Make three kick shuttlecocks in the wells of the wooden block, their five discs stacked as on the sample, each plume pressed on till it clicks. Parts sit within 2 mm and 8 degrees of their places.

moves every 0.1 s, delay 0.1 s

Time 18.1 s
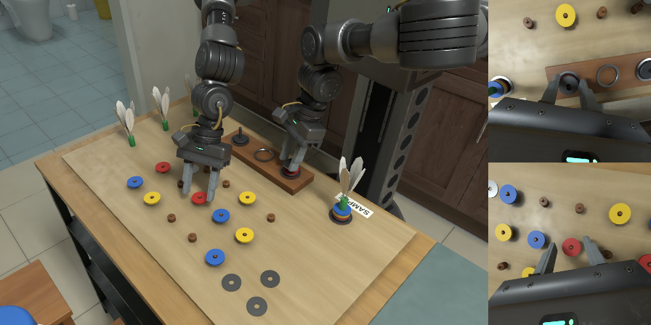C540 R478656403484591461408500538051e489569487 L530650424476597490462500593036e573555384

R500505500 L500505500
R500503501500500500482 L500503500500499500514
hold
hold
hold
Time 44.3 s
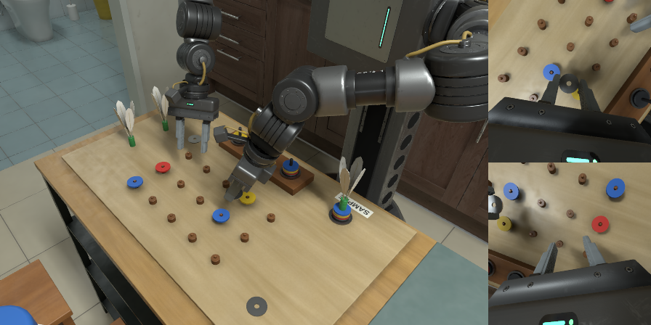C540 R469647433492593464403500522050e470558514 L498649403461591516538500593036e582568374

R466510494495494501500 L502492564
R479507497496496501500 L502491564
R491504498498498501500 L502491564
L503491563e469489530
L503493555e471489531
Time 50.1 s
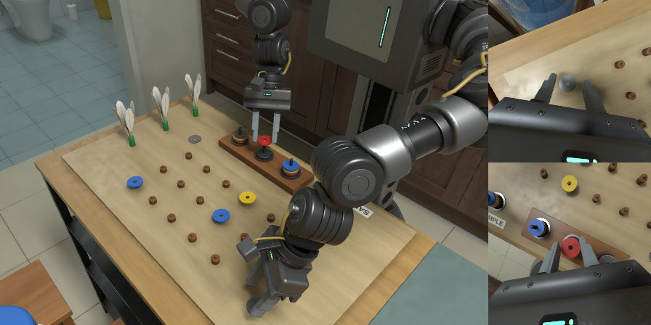C540 R517644439494591458401500513037e479551503 L508655340458591495487500599050e592575369

R500514500 L500509500
R500519500 L500509500
R500517500 L500508500
R500511500 L500508500
R500506501 L500505500
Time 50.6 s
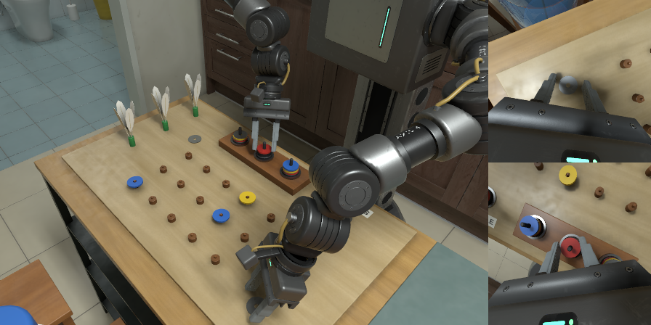C540 R517652439494591458401500513037e479557501 L508660339458591495487500599050e591578369

R501503501500500500513 L500503500500500500482
hold
R500500500
hold
R500498500 L500499501
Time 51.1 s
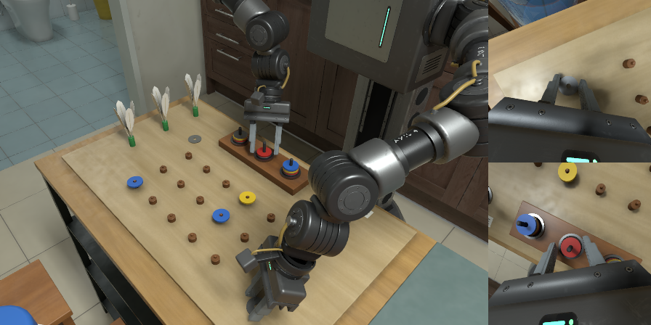C540 R517653439494591458401500513050e478559501 L507661339458591495487500599036e590579369

R498490499 L500490504
R493482496 L501481510
R475485486500502500500 L502479531
R456493476500505500500e493499510 L504483554
R443500471500509500500e493505507 L504487566
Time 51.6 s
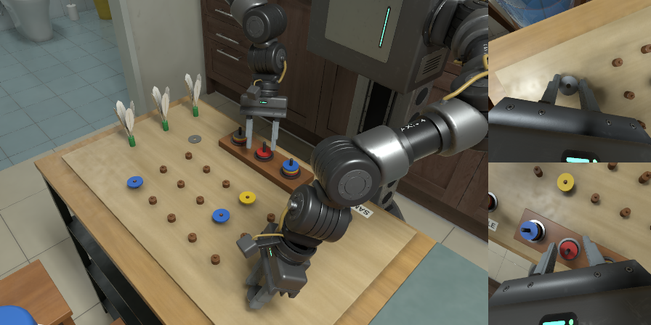C540 R510648435493591458401500515050e477556504 L508655348458590494487500599036e596574367

R438502472499511500500e495508503 L505490569
R437503475499512500500 L505491570
R436502478500512500500 L505490571
R435502483500512501500 L505490570e482487509
R434502486500512501500 L504491570e476487512
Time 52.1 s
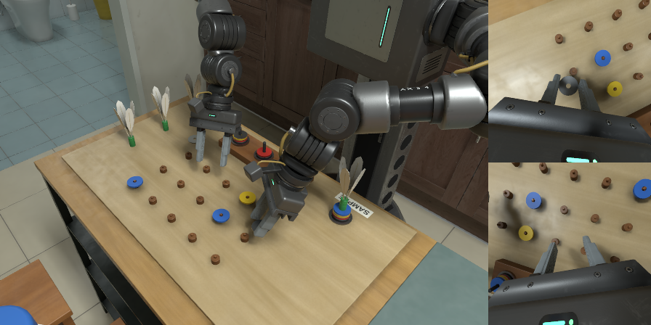C540 R481649423487591460405501532050e475560504 L510650380458590494487500599036e596570367

R434503489499512501500 L505491570e468489517
R435503492499512500500 L505490570e464487521
R441502495500512501500 L505490570
R451502498500512501500 L504491568
R465503498500510501500 L504493563
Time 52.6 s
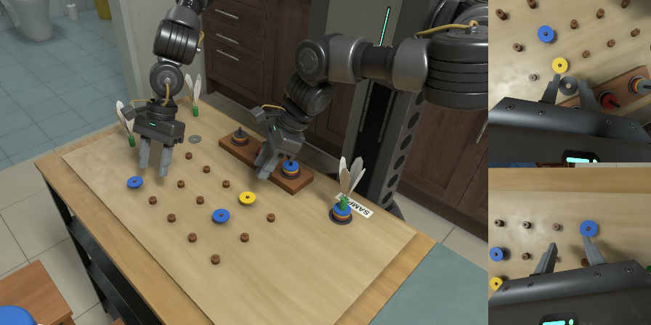C540 R448650417479591464414500552050e477567500 L513645416458590495487500599036e580563376

R478504499500508501500 L504495552
R490503499 L503499538
L502503523
R500500500 L501504510
L501502503
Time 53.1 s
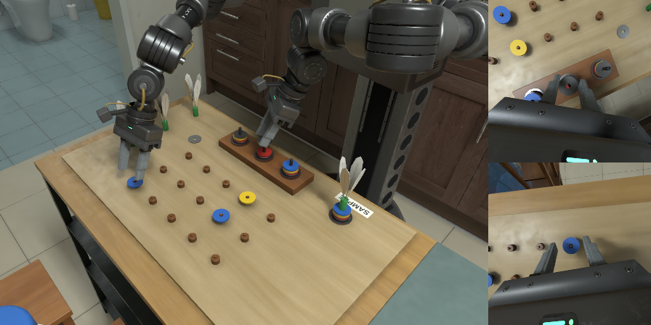C540 R437652417474591466421500561050e481572495 L514643440458591495487500599036e563559391

hold
hold
hold
R500502499 L499501500
R500504499 L499503499
R501507499 L499506500
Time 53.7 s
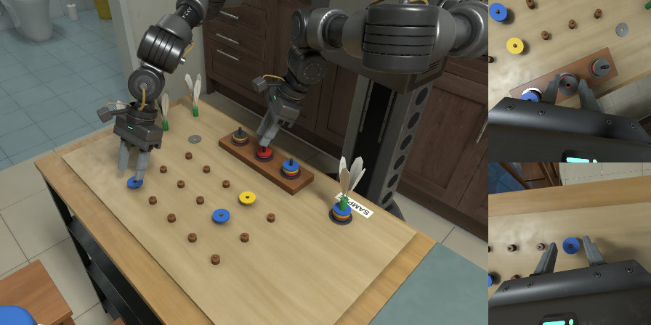C540 R437652417474590466421500561050e481573495 L515644441458591495487500599036e563559392

R500508499 L500508500
R500508500 L500512500
R500508500 L500514500
R500508500 L500513500e497507502
R501508500 L500510500e497503503
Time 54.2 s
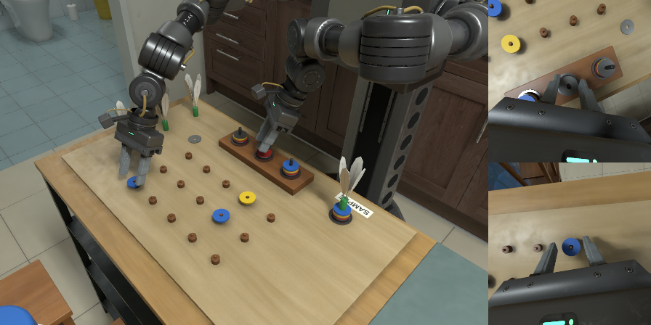C540 R437656416474590466421500561050e481576494 L514650441458591495487500599036e561564391

R500505501 L500505500e498503502
R500503501500500500483 L501503501500500500514e499504500
hold
hold
L500500500
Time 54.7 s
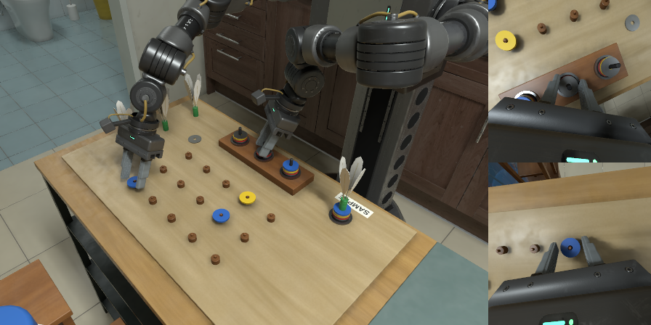C540 R437658416474590466421500561039e481577494 L514652441458591495487500599038e561565392

R501498500 L500498500
R504490501 L498490498
R509481505 L495483495
R525480516 L483487481
R542483527e474477537 L471496467
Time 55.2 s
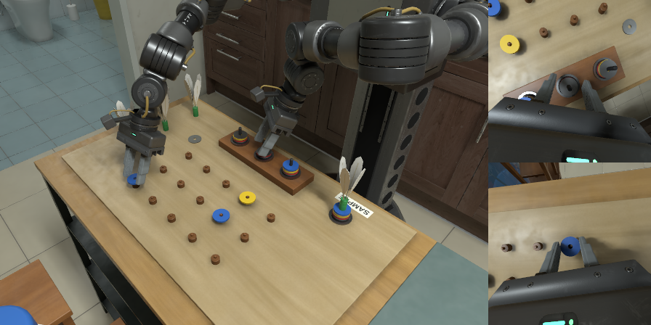C540 R439655417474590466421499561036e480573496 L513649440458591495487500599050e562563391

R553487533500500499500e476480538 L470503452
R558489535e483481532 L478506443
R561490537 L492506442
R561489537 L503505450
R561489538 L506505464
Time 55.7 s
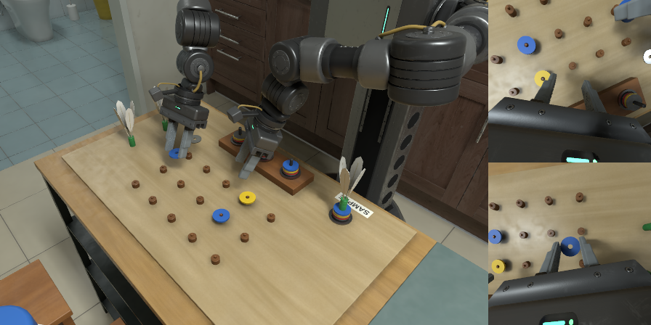C540 R465647433474590466421500561036e469562513 L502649416458591495487500599050e573567380

R560490537e507476499 L505506477
R555493535e512474492 L503505489
R548495530
R536499522
R523503514
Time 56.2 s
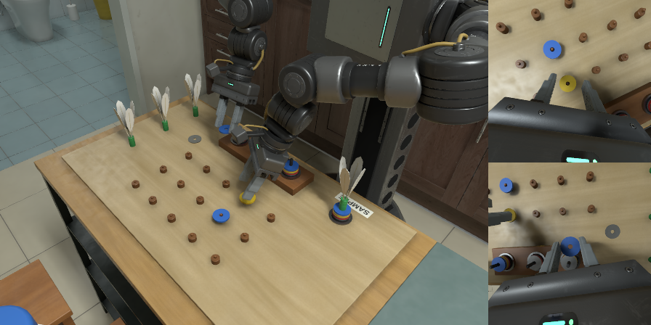C540 R494643452474590465421500561036e473552512 L504652405458591495487500599050e581570375

R512505508
R504503503
hold
hold
R501501501 L500501500
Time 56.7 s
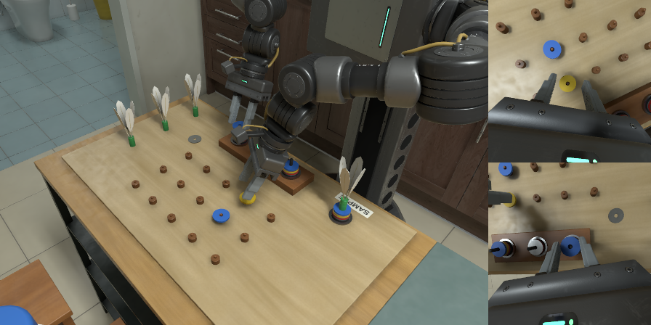C540 R500644455474591466421500561036e475552509 L504652405458591495487500599050e581570375

R502503502 L499504500
R501506501 L499507500
R500508500 L500508500
R500508500 L500508500
R500508500 L500508500
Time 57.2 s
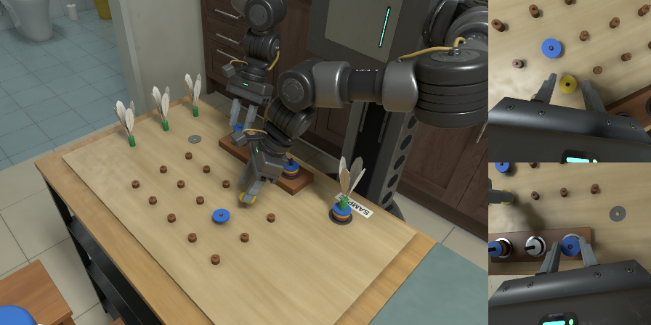C540 R501646456474591466421500561036e475553508 L504654405458591495487500599050e580571375

R500508500 L500508500
R500508500 L501507500
R500506501 L500506500
R500503501500500500514 L500503500500500500483
hold
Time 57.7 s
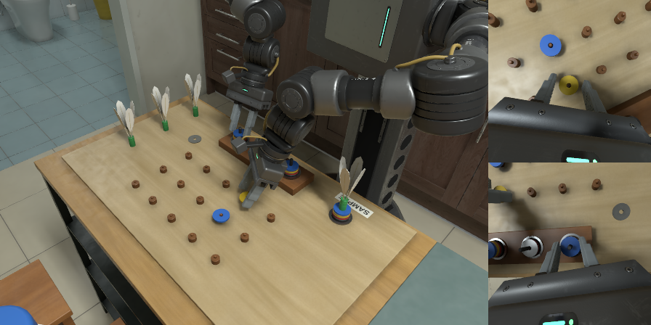C540 R501650456474591466421500561036e474557508 L504658405458591495487500599050e580574375

R500500500 L500500500
hold
R500498500 L500498501
R499490499 L501490502500500500496
R494484498 L502481507e499483502
R476491494501498499500 L507477525
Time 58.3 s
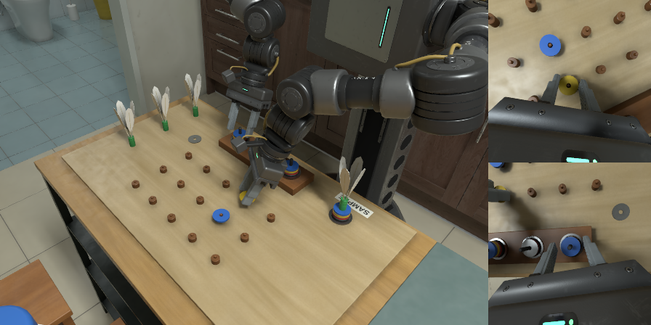C540 R500649456474591466421500561050e474556508 L504657405458591495487500599037e580573375

R457503491503495498500 L513477544
R444513500505491497500e475516541 L516480555
R443516511505489496500e477514545 L516482557
R454514521506488496500 L516486552
R467511525506488496500 L514489544
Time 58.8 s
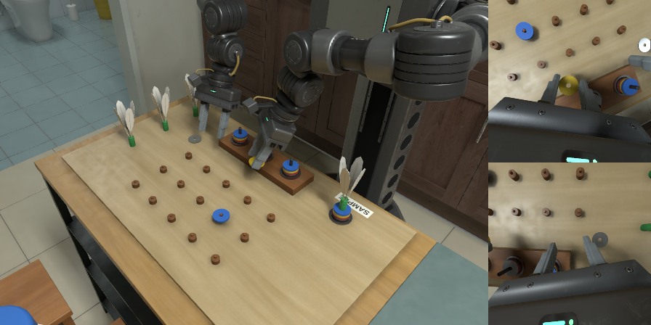C540 R479650455481594470415500552050e465560524 L510646426458590495487500599037e572563382

R479509521505490497500 L510495531
R487508513504493498500 L506501519
R494504506 L502503508
L501502502
R501500500
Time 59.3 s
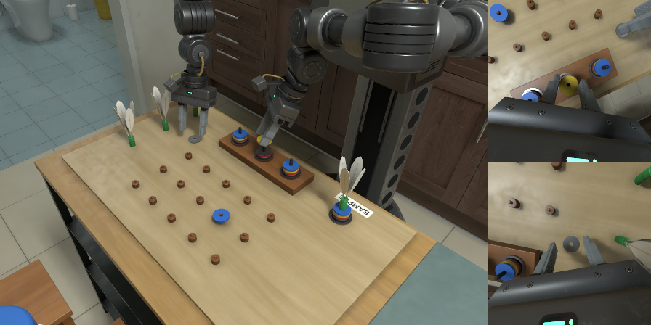C540 R468655464490596475408501538050e461563535 L514644441458591495487500599037e563559392

hold
hold
R500502499 L500501500
R501504499 L500503500
R501507499 L500505500
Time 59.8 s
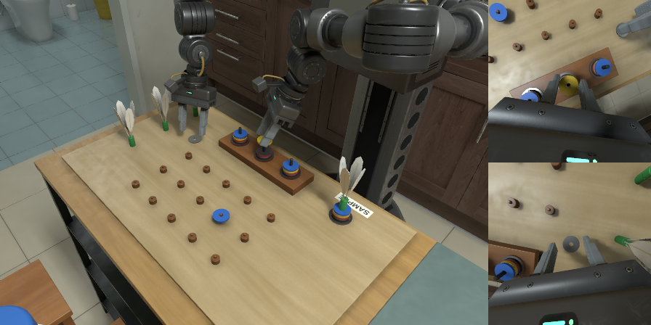C540 R468655464490596476408500539050e461563535 L515644441458591495487500599037e563559392

R500508500 L500508500
R500509500 L500511500e497506502
R500508500 L500513500
R500508500 L500511500
R500508500 L500509500
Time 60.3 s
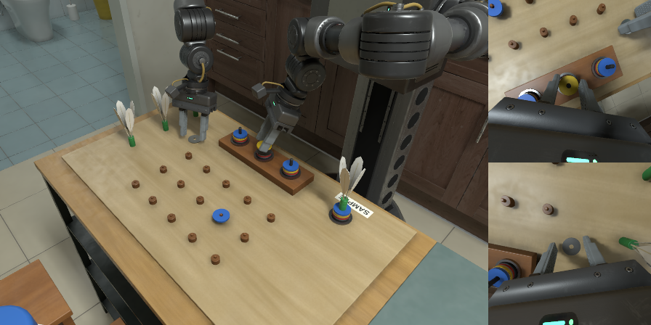C540 R468660464490596476408500539050e460566534 L515649441458591495487500599037e562563392

R500506500 L500506500
R500503500500500500482 L500503500500500500514
L500501500
hold
hold
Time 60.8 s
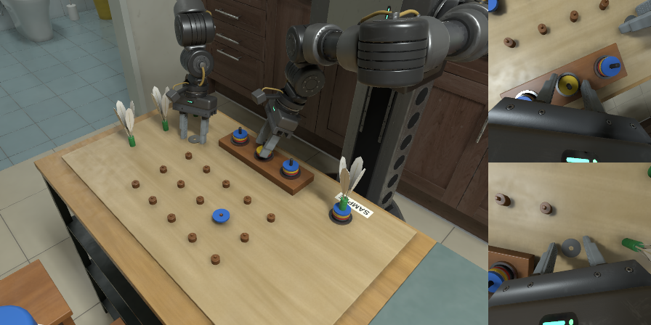C540 R468662464490596476408500539042e460568533 L515651441458591495487500599051e561565391

hold
hold
R501499500 L500498500
R502490499 L499490497
R506478497 L496483492
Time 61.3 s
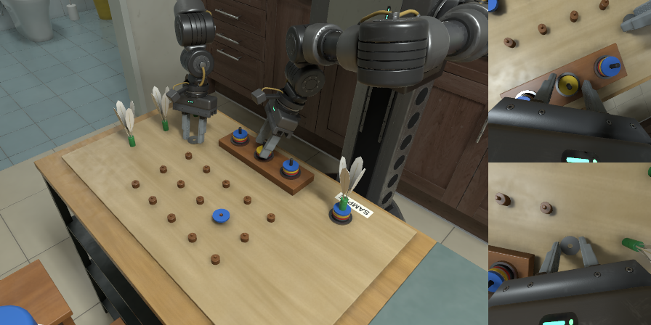C540 R469661464490597476408500539036e460567533 L514651441458591495487500599051e561565392

R522468489 L487487474
R541466479 L478496455
R553469471e521473459 L473503442
R557474469 L472505439
R559480470 L471506440e517509485
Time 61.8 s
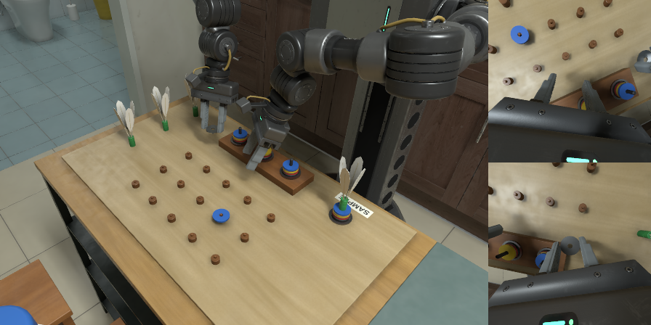C540 R486646454490596476408500539036e465557524 L505648421458591495487500599051e570565383

R559487470 L470505442e512507490
R554494472 L473505448
R547501476 L478506455
R532506484 L484505469
R518509491 L490504481
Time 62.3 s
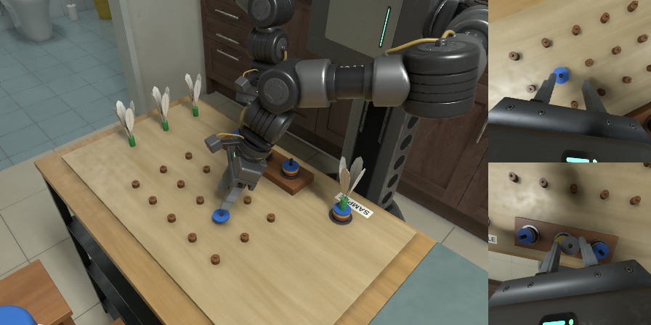C540 R513642441490597476408500539036e481552500 L492651394458591495487499599051e576569378

R507506497 L494503492
hold
R500500500
hold
hold
